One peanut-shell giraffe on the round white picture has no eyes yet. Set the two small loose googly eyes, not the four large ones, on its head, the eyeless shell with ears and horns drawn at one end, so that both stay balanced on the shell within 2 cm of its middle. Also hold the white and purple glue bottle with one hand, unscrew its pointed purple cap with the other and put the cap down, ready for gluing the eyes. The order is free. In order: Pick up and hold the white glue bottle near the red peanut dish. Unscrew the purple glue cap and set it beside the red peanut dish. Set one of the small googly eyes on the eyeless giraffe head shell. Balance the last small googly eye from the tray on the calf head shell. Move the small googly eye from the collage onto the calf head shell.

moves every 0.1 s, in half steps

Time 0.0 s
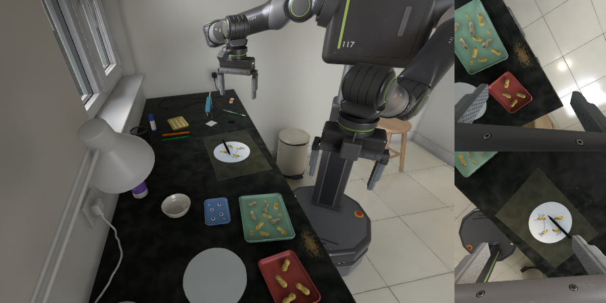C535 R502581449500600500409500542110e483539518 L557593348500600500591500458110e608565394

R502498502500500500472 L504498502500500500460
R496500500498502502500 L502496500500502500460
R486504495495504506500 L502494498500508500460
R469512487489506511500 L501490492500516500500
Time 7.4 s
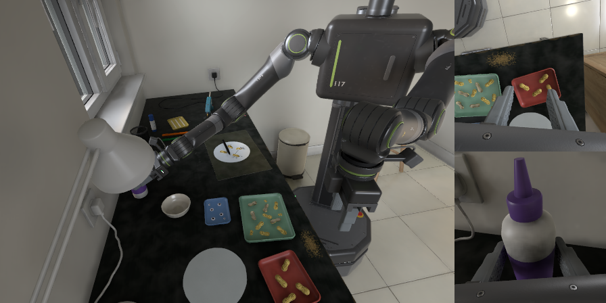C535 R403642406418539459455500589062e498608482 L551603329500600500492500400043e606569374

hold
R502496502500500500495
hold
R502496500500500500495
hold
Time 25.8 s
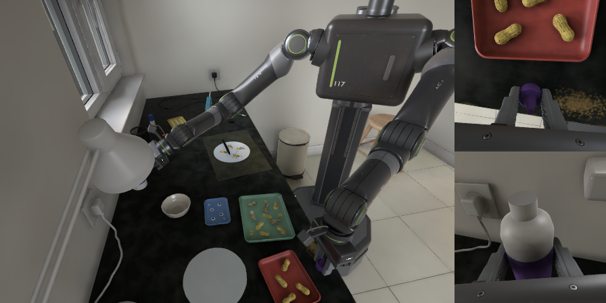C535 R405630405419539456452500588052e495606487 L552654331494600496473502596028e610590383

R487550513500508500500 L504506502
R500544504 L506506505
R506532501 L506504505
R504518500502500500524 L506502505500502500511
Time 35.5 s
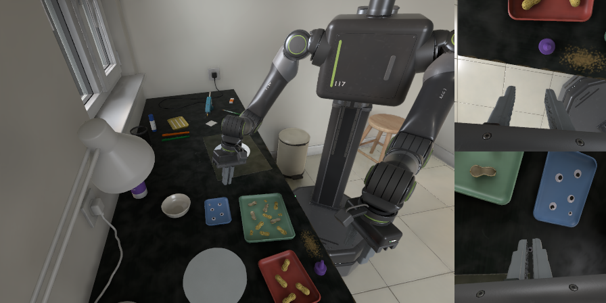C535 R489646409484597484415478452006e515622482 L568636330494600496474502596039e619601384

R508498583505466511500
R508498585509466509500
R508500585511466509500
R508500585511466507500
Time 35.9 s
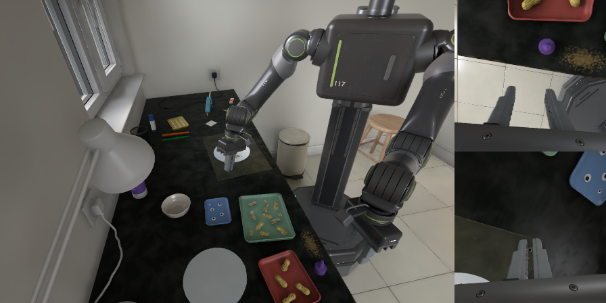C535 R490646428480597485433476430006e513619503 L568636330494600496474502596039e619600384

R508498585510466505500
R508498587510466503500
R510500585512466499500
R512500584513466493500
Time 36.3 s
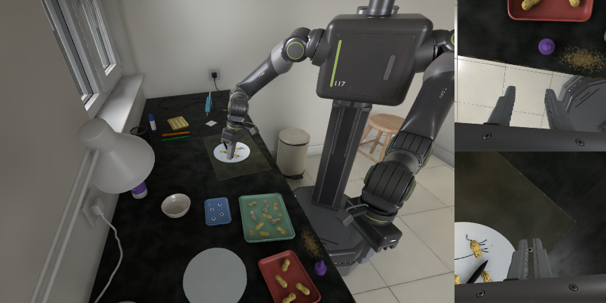C535 R492647447482598488454481413006e507605525 L568636330494600496474502597039e619600384

R512498580511466489500
R512498580511468489500
R512498580513468489500
R512500582513468487500
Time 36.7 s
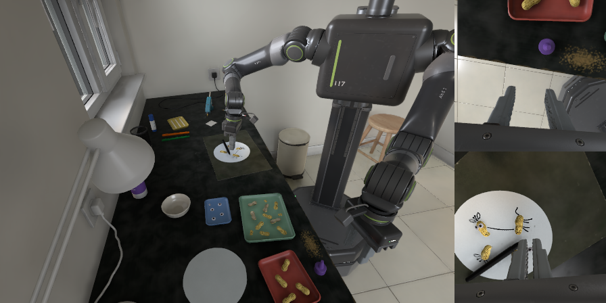C535 R494647464493600494477493403006e499580540 L568636330494600496474502597039e619600384

R510504583511474489500
R510508581507480493500
R508508565505486494500
R506508543
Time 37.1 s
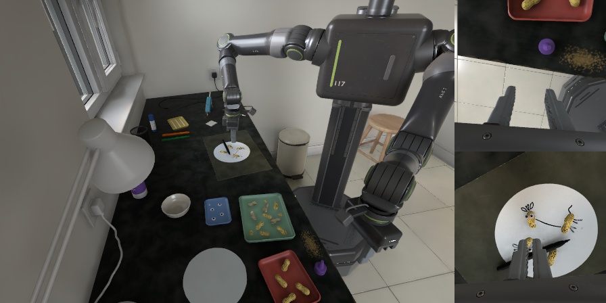C535 R496649481500600500493500400006e495555544 L568636330494600496474502597039e619600384

R502504520
hold
hold
hold
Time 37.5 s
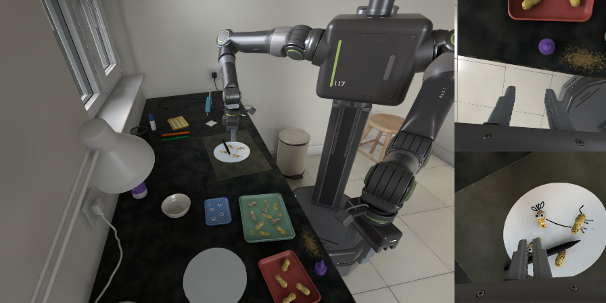C535 R496649483500600500493500400006e495553544 L568636330494600496474502596039e619600384

R500500502498498504500
R498502502495496508500
R496506504491492509500
R492508503487490513500
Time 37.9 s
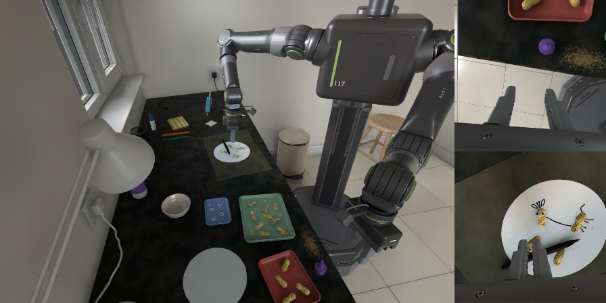C535 R495651484495600495498495400006e496553545 L568636330494600496474502596039e619600384

R488508503487488515500
R490508501487488515500
R494510501491492511500
R496512502495496508500
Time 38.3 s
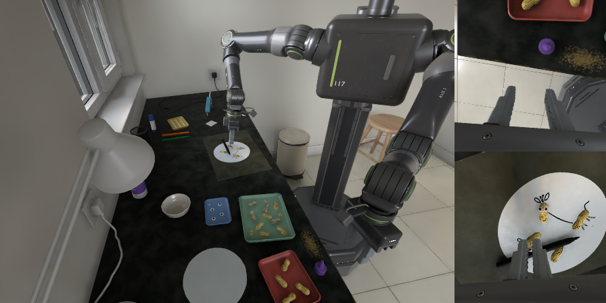C535 R493653484486598486506487401006e500554549 L568636330494600496474502597039e619600384

R498514502
R502512500
R504506500
hold
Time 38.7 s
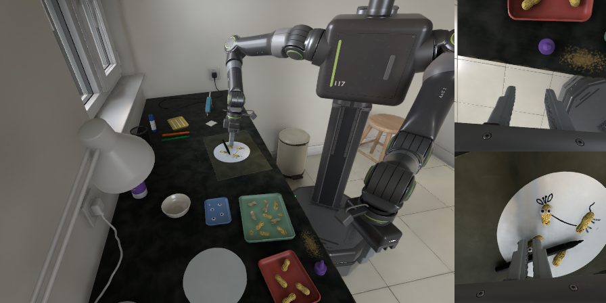C535 R493656484485598485507486401006e504561552 L568636330494600496474502597039e619600384

hold
hold
R500500500
R500502500
R502502500
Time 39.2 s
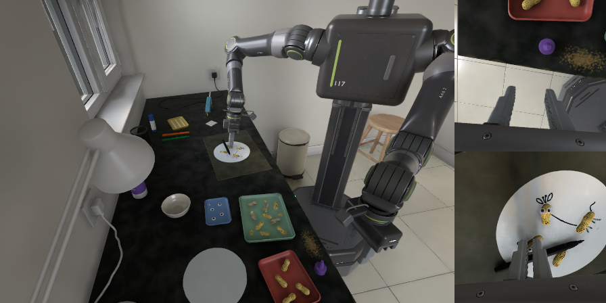C535 R492656484485598485507486401006e504562552 L568636330494600496474502596039e619600384

R502502500
R502502502
R502498500
R502498502
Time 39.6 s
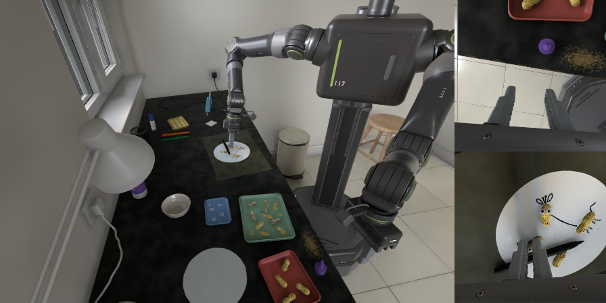C535 R492657483485598485507486401006e505563553 L568636330494600496474502596039e619600384

hold
hold
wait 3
R504498502
hold
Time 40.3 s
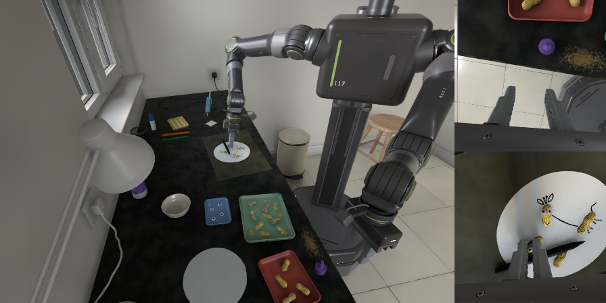C535 R493657484485598486507486401006e505562553 L568636330494600496474502596039e619600384

hold
hold
R502496500498500500506
hold
hold
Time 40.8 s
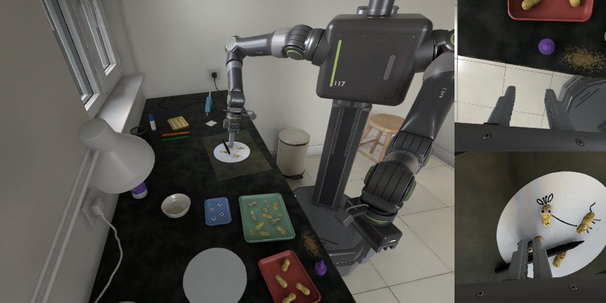C535 R493656484486598485507486401006e504561553 L568636330494600496474502597039e619600384

hold
hold
hold
R502492500
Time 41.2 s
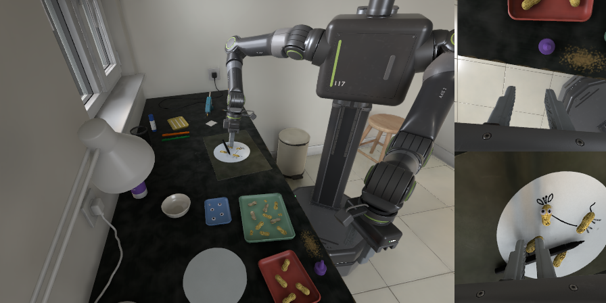C535 R493656484486598485507486401012e504561553 L568636330494600496474502597039e619600384

R500482496
R500466484500500500508
R497452470
R493456449502500500500
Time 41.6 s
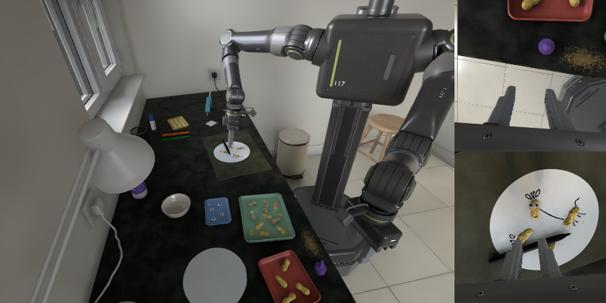C535 R492650480486598485507486401020e497551546 L568636330494600496474502596039e619600384

R487474424504500498500
R485488410504500496500
R487496406505500494500
R487498404505500494500
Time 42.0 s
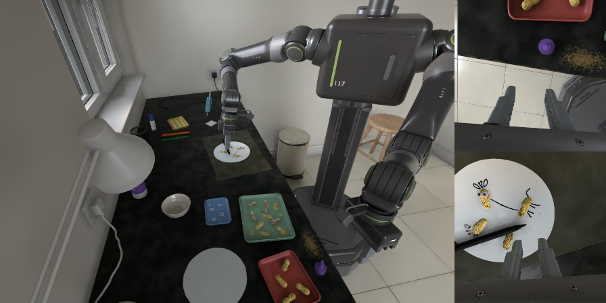C535 R488646461488599488506489401020e498577539 L568635330494600496474502597039e619600384

R485498402505500494500
R485498402504500496500
R485498402504500496500
R485496404506500497500
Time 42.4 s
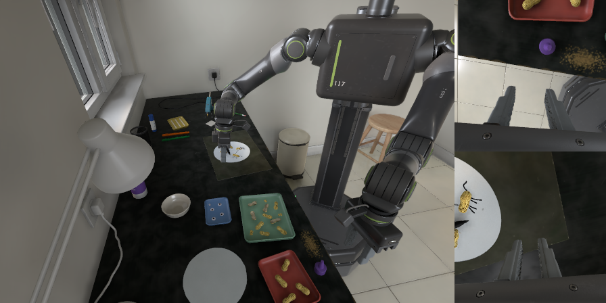C535 R484647439493599492506492400020e501604515 L568636329494600496474502596039e619600384

R485496406506502497500
R487498406504502496500
R485498404504500496500
R485496404504500496500
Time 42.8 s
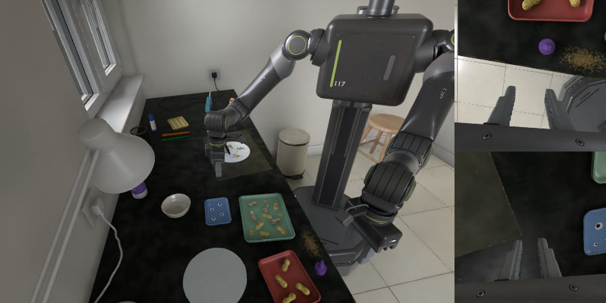C535 R481647418497600496505497400020e504614486 L568636330494600496474502597039e619601384

R485496404504500496500
R487502410504500496500
R488508418
R488512437500500500500
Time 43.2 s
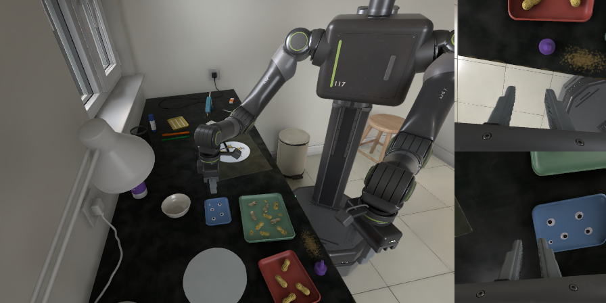C535 R477648397500600500505500400020e507612462 L568636329494600496474502596039e619601384

R492510459
R496506478
hold
hold
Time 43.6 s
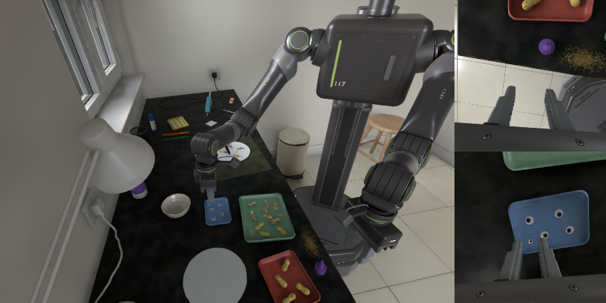C535 R476650391500600500505500400020e508611455 L568636330494600496474502596039e619601384

hold
hold
R500508500500502500490
R500516500
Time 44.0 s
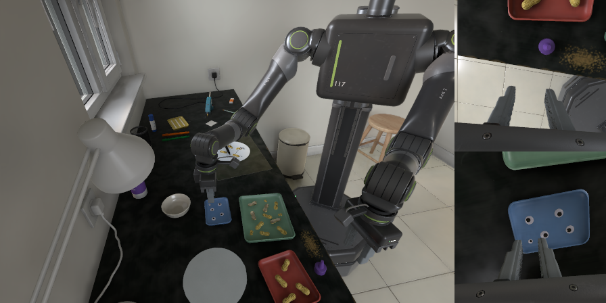C535 R476650391500600500505500400020e508611455 L568636330494600496474502597039e619601384

R502520502
R502522502
R502520500
R502514502
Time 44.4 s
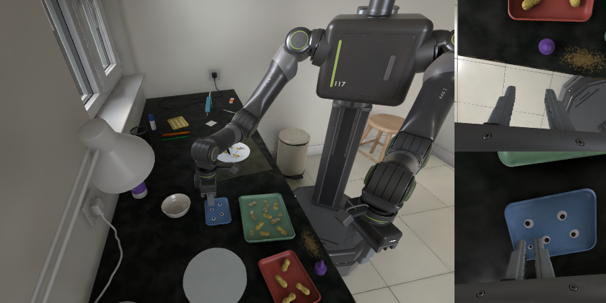C535 R475655391500600500504500400010e509612455 L568636330494600496474502596039e619601384

R502506502
hold
hold
hold
R504500502500498502500
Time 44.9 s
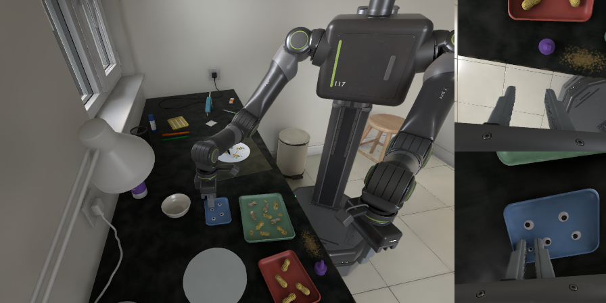C535 R475657391500600500505500400010e509612456 L568636330494600496474502596039e619601384

hold
R504502502
R502502500
R502502500
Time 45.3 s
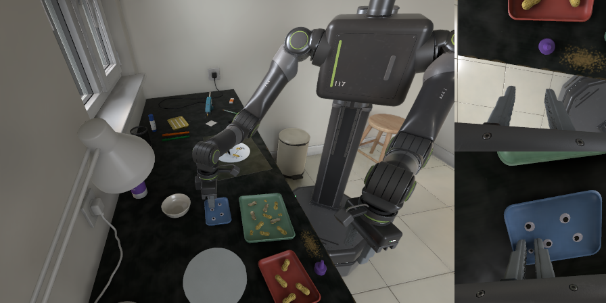C535 R476657391500600500505500400010e510612456 L568636330494600496474502596039e619601384

R502502500
R502504502
R502498500
hold
hold
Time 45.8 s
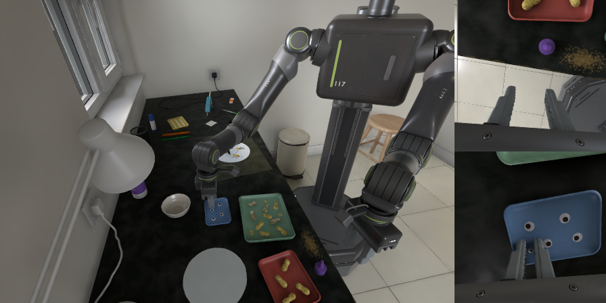C535 R475657391500600500505500400010e510612455 L568636329494600496474502596039e619601384

R504498502
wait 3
R502500502500500500497
hold
hold
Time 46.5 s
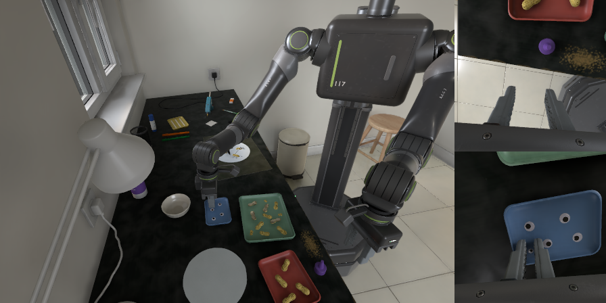C535 R476657391500600500505500400010e510612456 L568636330494600496474502596039e619601384

hold
hold
hold
R504488504
R505472511
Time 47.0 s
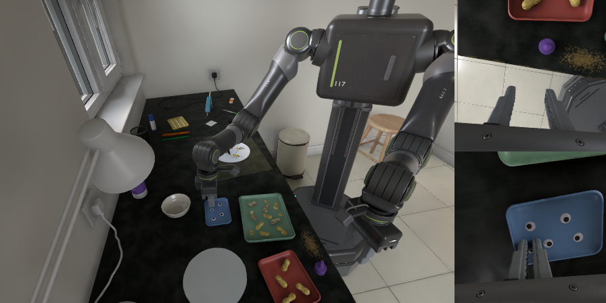C535 R476657391500600500505500400006e510612456 L568636329494600496474502596039e619601384

R507452527500502500500
R512444547500504500500
R517460574500510500500
R523482595500516500500
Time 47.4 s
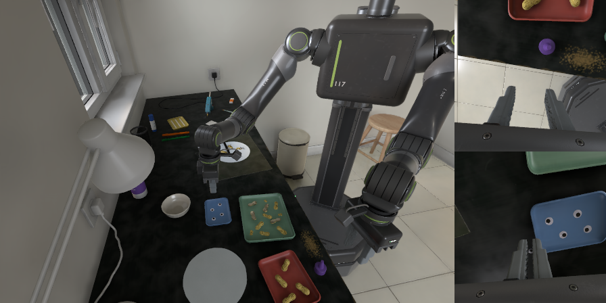C535 R478647402499600500501500400006e506613466 L568636329494600496474502597039e619601384

R526494605500520500500
R526498607500522498500
R526500605500520498500
R526500605500520498500
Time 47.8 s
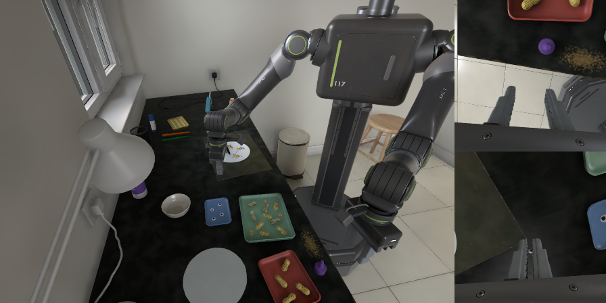C535 R483646422499600499488499401006e503613492 L568636330494600496474502596039e619601384

R526500607500522498500
R524500607500522500500
R524498607500520500500
R524498607500520498500
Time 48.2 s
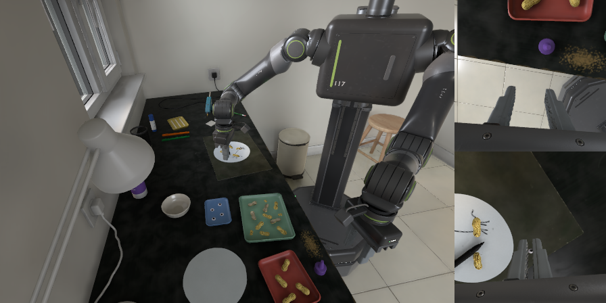C535 R489647448499600499471499404006e500600520 L568636330494600496474502597039e619600384

R524498605500520498500
R526500603500520500500
R525504597500516500500
R522508586500510498500
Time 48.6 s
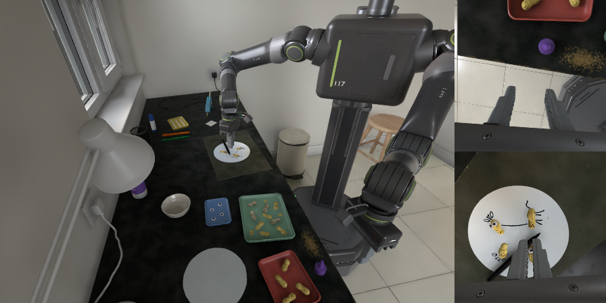C535 R494647471499600499457499410006e497572541 L568636330494600496474502597039e619600384

R516508566500506498500
R512508541
R506504519
hold
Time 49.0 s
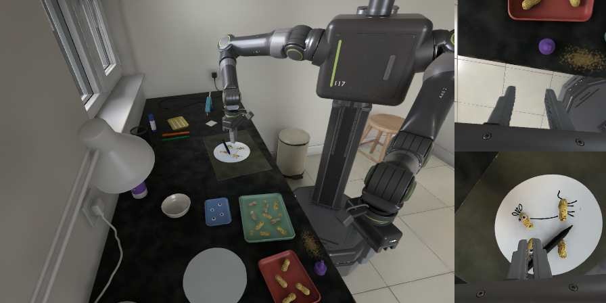C535 R496649480500600499455500411006e496558544 L568636330494600496474502596039e619600384

R502498502
R502498502
hold
R502498502500500502500
R500500502498498504500
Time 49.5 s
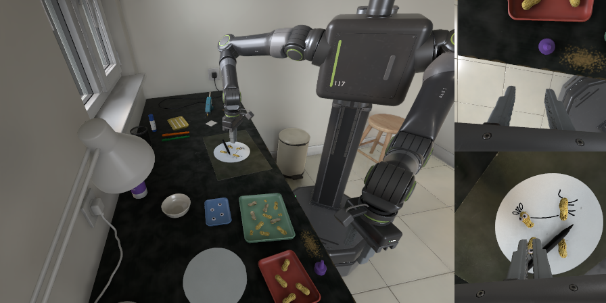C535 R496650481500600499455499411006e496558545 L568636330494600496474502597039e619600384

R500502504495494506500
R495504506493490509500
R493506509489486515500
R493508509486484517500
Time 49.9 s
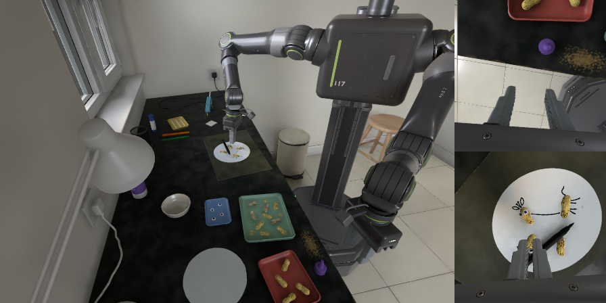C535 R495651482491599492463489408006e498556547 L568636330494600496474502597039e619600384

R493510509489484515500
R495510506491488511500
R498510504493492507500
R498512502
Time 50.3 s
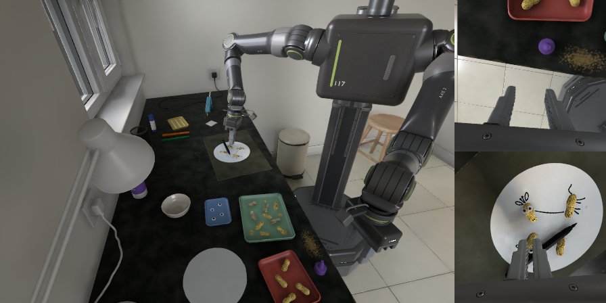C535 R493654483485598485472481406006e502558551 L568636330494600496474502597039e619600384

R500514502
R502508502
hold
hold
R504500500
